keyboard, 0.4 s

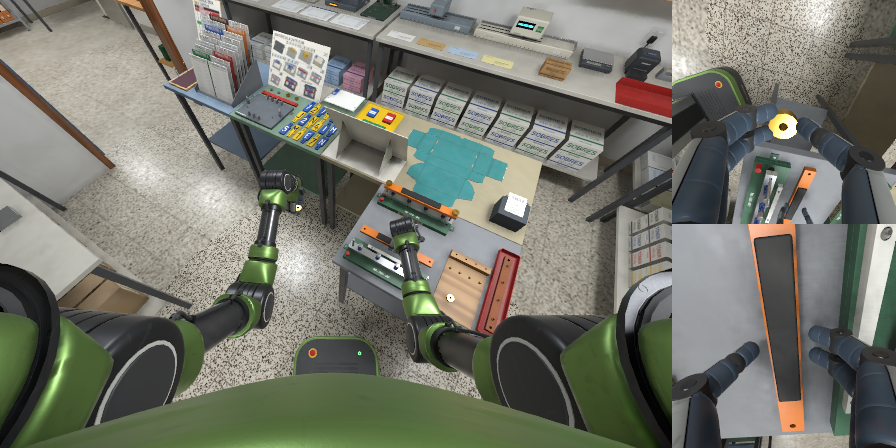R 259 923 444, 0 100 -1, -52 0 -86, 47, tips 0 -33 145, 12 31 147, -12 31 146. L -150 778 526, 0 100 0, 37 0 93, 18, tips 0 20 145, 12 -15 147, -12 -17 146. Base. Camera 961, 0 87 50, 100 0 0

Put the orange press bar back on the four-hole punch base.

R> f12 L> x15
